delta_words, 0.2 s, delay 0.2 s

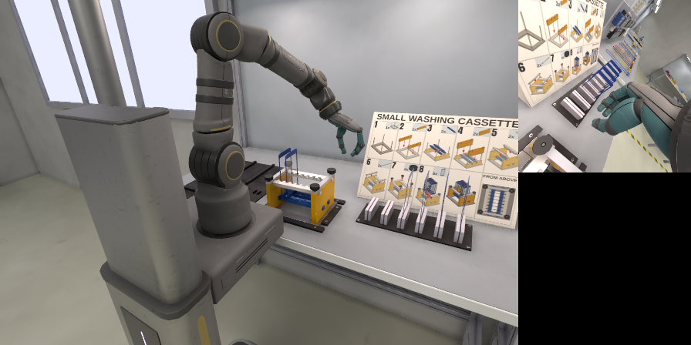R 235 297 793, 0 100 3, 84 2 -53, 15, tips 13 26 104, 18 53 105, 3 53 105. Base. Camera 502, -3 40 92, 100 8 0

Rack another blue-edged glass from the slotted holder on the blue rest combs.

R right 123 down 10 near 55 tipnear 2 cw 2 open 1t500500500i500500499m500499500 B500500500
